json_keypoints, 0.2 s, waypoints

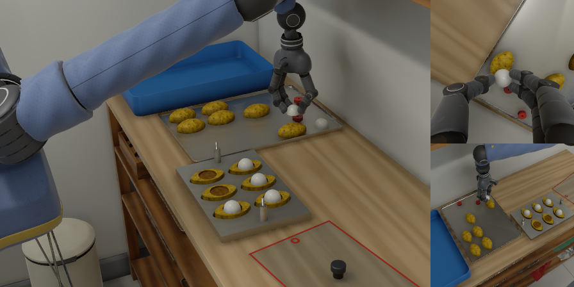R 876 -95 84, 2 0 -100, -41 91 -1, 26, tips 0 -25 177, 15 23 178, -15 24 178. Base. Camera -161 -1623 958, 40 79 -47, 87 -48 -6
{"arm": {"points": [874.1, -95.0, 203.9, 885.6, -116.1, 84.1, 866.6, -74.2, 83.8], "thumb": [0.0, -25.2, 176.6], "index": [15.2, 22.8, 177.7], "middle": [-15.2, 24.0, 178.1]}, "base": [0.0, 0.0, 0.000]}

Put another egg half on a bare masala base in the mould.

{"arm": {"points": [787.0, -145.7, 205.5, 793.2, -160.3, 85.5, 781.5, -130.5, 85.6], "thumb": [0.0, -21.2, 175.5], "index": [15.2, 20.1, 176.8], "middle": [-15.2, 19.4, 177.0]}, "base": [0.0, 0.7, 0.000]}
